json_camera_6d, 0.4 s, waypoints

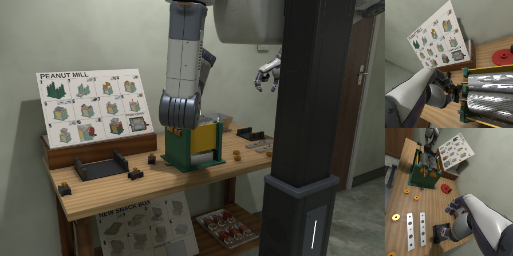R 332 -176 1398, -2 96 28, -100 -3 4, 39, tips 15 20 124, 23 73 125, 6 73 125, -10 41 66, -22 39 59. L -63 -65 1157, -5 95 31, 90 17 -40, 6, tips 14 -35 124, 24 -57 126, 6 -56 125, -10 -42 58, -21 -41 53. Base. Camera 1261, 1 -96 -28
{"right": {"position": [0.332, -0.176, 1.398], "rotation": [-0.045, 0.278, -0.960, -0.999, -0.031, 0.038], "gripper": 0.039, "thumb": [0.015, 0.020, 0.124], "index": [0.023, 0.073, 0.125], "middle": [0.006, 0.073, 0.125], "ring": [-0.010, 0.041, 0.066], "little": [-0.022, 0.039, 0.059]}, "left": {"position": [-0.063, -0.065, 1.157], "rotation": [0.434, -0.261, 0.863, 0.900, 0.174, -0.400], "gripper": 0.006, "thumb": [0.014, -0.035, 0.124], "index": [0.024, -0.057, 0.126], "middle": [0.006, -0.056, 0.125], "ring": [-0.010, -0.042, 0.058], "little": [-0.021, -0.041, 0.053]}, "base": [0.000, 0.000, 0.000]}

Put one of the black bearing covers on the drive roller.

{"right": {"position": [0.332, -0.176, 1.398], "rotation": [-0.045, 0.278, -0.960, -0.999, -0.032, 0.038], "gripper": 0.038, "thumb": [0.015, 0.020, 0.124], "index": [0.023, 0.073, 0.125], "middle": [0.006, 0.073, 0.125], "ring": [-0.010, 0.041, 0.066], "little": [-0.022, 0.039, 0.059]}, "left": {"position": [-0.042, -0.057, 1.159], "rotation": [0.397, -0.266, 0.879, 0.916, 0.171, -0.362], "gripper": 0.000, "thumb": [0.016, -0.043, 0.122], "index": [0.023, -0.052, 0.124], "middle": [0.006, -0.054, 0.124], "ring": [-0.010, -0.041, 0.061], "little": [-0.022, -0.040, 0.056]}, "base": [0.000, 0.000, 0.000]}
